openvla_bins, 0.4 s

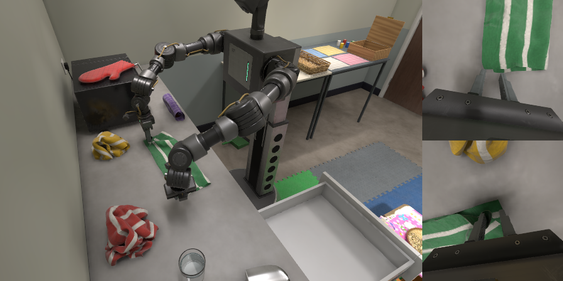R -326 -18 1295, 2 81 59, -43 -52 74, 30. L -121 220 999, -8 48 87, 95 -24 21, 30. Camera 1739, 0 -78 -63

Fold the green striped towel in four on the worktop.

128 104 110 128 128 128 69 129 101 108 124 117 115 69
